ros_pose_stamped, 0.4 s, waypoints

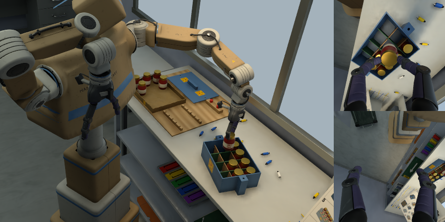R 267 -222 510, 0 0 -100, 0 100 0, 126, tips 0 -74 146, 0 74 147. L 484 360 188, -1 0 -100, -5 100 0, 34, tips 0 25 146, 0 -25 146. Base. Camera 867 -888 1222, -40 70 -59, 84 54 7
right_pose: {position: {x: 0.2671, y: -0.2220, z: 0.5101}, orientation: {x: -0.001, y: -1.000, z: 0.000, w: 0.001}}
right_gripper: {position: 0.1261}
right_thumb: {thumb_x: 0.0000, thumb_y: -0.0744, thumb_z: 0.1461}
right_index: {index_x: 0.0000, index_y: 0.0736, index_z: 0.1467}
left_pose: {position: {x: 0.4837, y: 0.3597, z: 0.1877}, orientation: {x: 0.025, y: -1.000, z: 0.001, w: 0.005}}
left_gripper: {position: 0.0335}
left_thumb: {thumb_x: 0.0000, thumb_y: 0.0250, thumb_z: 0.1456}
left_index: {index_x: 0.0000, index_y: -0.0251, index_z: 0.1463}
base: {forward: 0.0000, left: 0.0000, turn_left: 0.000}

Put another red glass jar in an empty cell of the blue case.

right_pose: {position: {x: 0.2658, y: -0.2217, z: 0.5105}, orientation: {x: -0.001, y: -1.000, z: 0.000, w: 0.001}}
left_pose: {position: {x: 0.4942, y: 0.3541, z: 0.1878}, orientation: {x: 0.025, y: -1.000, z: 0.001, w: 0.000}}
left_gripper: {position: 0.0185}
left_thumb: {thumb_x: 0.0000, thumb_y: 0.0085, thumb_z: 0.1399}
left_index: {index_x: 0.0000, index_y: -0.0004, index_z: 0.1374}
base: {forward: -0.0001, left: 0.0000, turn_left: 0.000}
